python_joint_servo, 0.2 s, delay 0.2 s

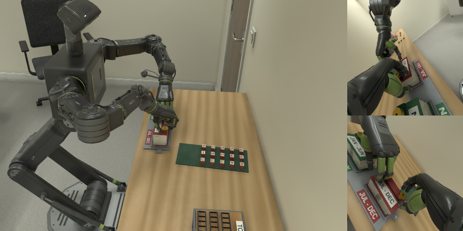R joints 113 58 -113 136 60 -55 64, 403 -135 92, 6 4 -100, 89 45 8, 33, tips 15 23 124, 24 71 126, 6 70 125, -10 41 65, -22 39 58. L joints 85 41 -90 116 104 -38 -24, 374 -22 76, 0 -28 -96, -1 96 -28, 33, tips 15 -23 124, 24 -70 126, 6 -71 125, -10 -40 66, -21 -39 59. Torso joints 357. Base. Camera 469 -1238 880, -2 84 -55, 100 5 3
right.servo_j([1.974, 1.007, -1.968, 2.379, 1.040, -0.958, 1.113])
right.gripper.move(0.033)
right.move_thumb(0.015, 0.023, 0.124)
right.move_index(0.024, 0.071, 0.126)
right.move_middle(0.006, 0.070, 0.125)
right.move_ring(-0.010, 0.041, 0.065)
right.move_little(-0.022, 0.039, 0.058)
left.servo_j([1.478, 0.709, -1.564, 2.021, 1.808, -0.668, -0.410])
left.gripper.move(0.033)
left.move_thumb(0.015, -0.023, 0.124)
left.move_index(0.024, -0.070, 0.126)
left.move_middle(0.006, -0.071, 0.125)
left.move_ring(-0.010, -0.040, 0.066)
left.move_little(-0.021, -0.039, 0.059)
torso.move(0.357)
base.move(0.000, 0.000, 0.000)

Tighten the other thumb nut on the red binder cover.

right.servo_j([1.969, 0.999, -1.967, 2.372, 1.044, -0.963, 1.122])
right.gripper.move(0.016)
right.move_thumb(0.015, 0.031, 0.125)
right.move_index(0.024, 0.061, 0.126)
right.move_middle(0.006, 0.062, 0.125)
right.move_ring(-0.011, 0.040, 0.066)
right.move_little(-0.021, 0.040, 0.059)
left.servo_j([1.477, 0.702, -1.578, 2.014, 1.800, -0.678, -0.404])
left.gripper.move(0.032)
left.move_thumb(0.016, -0.023, 0.125)
left.move_index(0.023, -0.070, 0.125)
left.move_middle(0.006, -0.069, 0.127)
